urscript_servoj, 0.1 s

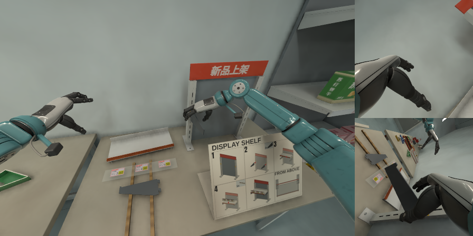R joints 75 46 -50 85 99 -65 -64, 604 -201 259, 40 15 -90, 7 98 19, 78, tips 15 1 124, 21 93 126, 4 94 125. L joints 54 60 -36 126 25 -48 50, 582 231 353, 68 -19 -71, -68 18 -71, 96, tips 15 12 123, 21 -106 124, 4 -106 125. Torso joints 276. Base. Head -12 35. Camera 167 -18 588, 80 -17 -57, -21 -98 0
servoj([1.3036, 0.8003, -0.8789, 1.4753, 1.7345, -1.1298, -1.1109]) # right
rq_move(47) # right
set_thumb([0.015, 0.001, 0.124]) # right
set_index([0.021, 0.093, 0.126]) # right
set_middle([0.004, 0.094, 0.125]) # right
servoj([0.9398, 1.0555, -0.6228, 2.2043, 0.4383, -0.8464, 0.8807]) # left
rq_move(0) # left
set_thumb([0.015, 0.012, 0.123]) # left
set_index([0.021, -0.106, 0.124]) # left
set_middle([0.004, -0.106, 0.125]) # left
set_torso([0.276])
set_base([0.000, 0.000, 0.0000])
set_head([-0.2089, 0.6098])

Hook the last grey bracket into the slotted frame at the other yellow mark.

servoj([1.3116, 0.8069, -0.8751, 1.4871, 1.7364, -1.1381, -1.0979]) # right
set_thumb([0.015, 0.000, 0.125]) # right
set_index([0.021, 0.094, 0.125]) # right
set_middle([0.004, 0.095, 0.125]) # right
